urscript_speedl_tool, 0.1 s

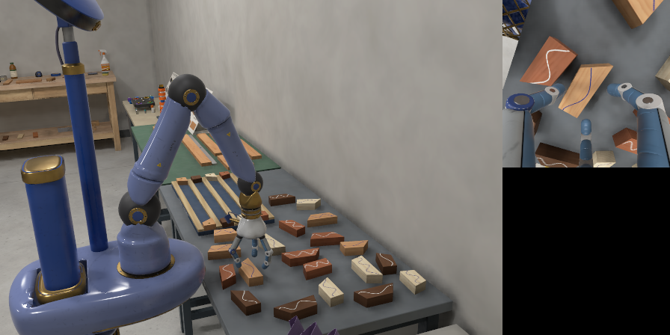R -22 750 1351, -1 100 1, 93 0 38, 72, tips 0 -44 147, 38 22 147, -38 22 147. Base. Camera 807, -1 32 95, 100 3 0

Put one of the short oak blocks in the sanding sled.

speedl(in_tool([-0.003, 0.002, 0.073, 0.00, 0.00, 0.00]), a=5)
rq_move(125)
set_thumb([0.000, 0.000, 0.000])
set_index([0.000, 0.000, 0.000])
set_middle([0.000, 0.000, 0.000])
set_base([0.000, 0.000, 0.00])
